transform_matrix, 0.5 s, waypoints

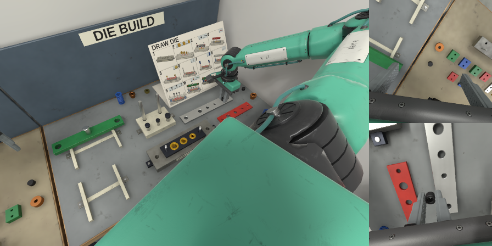R 389 -627 72, -1 0 -100, 97 -25 -1, 17. L 600 141 253, 0 0 -100, -15 99 0, 110. Base. Head -47 53. Camera 106 -56 685, 41 -44 -80, -73 -69 0
right matrix: 0.250 0.968 -0.007 0.389 0.968 -0.250 -0.002 -0.627 -0.003 -0.006 -1.000 0.072; gripper: 0.017
left matrix: -0.988 -0.153 -0.001 0.600 -0.153 0.988 0.003 0.141 0.001 0.003 -1.000 0.253; gripper: 0.110
base: 0.000 0.000 0.000
head: -0.816 0.921

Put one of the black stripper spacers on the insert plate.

right matrix: 0.249 0.969 -0.009 0.393 0.969 -0.249 0.001 -0.434 -0.001 -0.009 -1.000 0.098; gripper: 0.000
left matrix: -0.988 -0.153 -0.001 0.600 -0.153 0.988 0.003 0.141 0.000 0.003 -1.000 0.253
head: -0.813 0.920
